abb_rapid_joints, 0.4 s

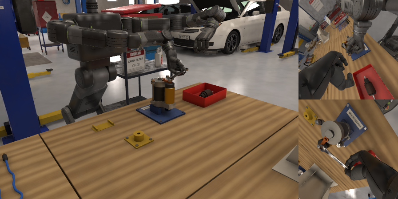R joints 85 -20 -92 68 -136 94 85, 510 176 1011, 97 -4 -22, -23 -14 -96, 0, tips 16 44 123, 24 60 125, 7 57 124, -11 43 56, -22 42 51. L joints 91 49 -76 63 120 -94 -75, 520 313 1073, 0 0 -100, 5 100 0, 15, tips 17 -26 107, 17 -68 108, 6 -43 74, -10 -40 66, -21 -39 60. Torso joints 323. Base. Camera 1147 -740 1312, -64 66 -39, 72 69 -2
T_ROB_R: MoveAbsJ [84.6,-20.3,-92.3,68.0,-136.1,94.0,85.5], vmax, fine, tool0;
T_ROB_R: g_MoveTo 0.0;
T_ROB_R: Set_thumb [15.8,44.0,122.7];
T_ROB_R: Set_index [23.6,60.3,124.6];
T_ROB_R: Set_middle [7.0,56.7,124.5];
T_ROB_R: Set_ring [-10.5,42.8,55.6];
T_ROB_R: Set_little [-22.1,41.9,51.1];
T_ROB_L: MoveAbsJ [91.1,49.3,-76.2,62.6,119.9,-93.9,-75.1], vmax, fine, tool0;
T_ROB_L: g_MoveTo 14.8;
T_ROB_L: Set_thumb [17.3,-25.8,106.9];
T_ROB_L: Set_index [17.2,-67.9,108.1];
T_ROB_L: Set_middle [6.4,-43.4,74.2];
T_ROB_L: Set_ring [-9.8,-40.5,65.9];
T_ROB_L: Set_little [-21.0,-39.2,59.8];
Set_torso [323.5];
Set_base [0.0,0.0,0.0];

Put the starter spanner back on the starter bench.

T_ROB_R: MoveAbsJ [87.0,-20.8,-90.2,68.1,-134.5,95.7,84.3], vmax, fine, tool0;
T_ROB_R: Set_thumb [15.2,56.0,117.7];
T_ROB_R: Set_index [22.3,51.4,121.6];
T_ROB_R: Set_middle [5.7,50.7,121.7];
T_ROB_R: Set_ring [-10.7,43.0,55.2];
T_ROB_R: Set_little [-21.4,41.0,51.8];
T_ROB_L: MoveAbsJ [91.1,49.2,-76.3,62.6,119.8,-93.9,-75.0], vmax, fine, tool0;
T_ROB_L: g_MoveTo 15.2;
T_ROB_L: Set_thumb [17.2,-25.0,106.8];
T_ROB_L: Set_index [16.9,-68.5,107.6];
T_ROB_L: Set_middle [6.4,-43.4,74.3];
T_ROB_L: Set_ring [-9.9,-40.2,65.3];
T_ROB_L: Set_little [-20.7,-39.2,59.9];
Set_base [-0.1,0.0,0.0];
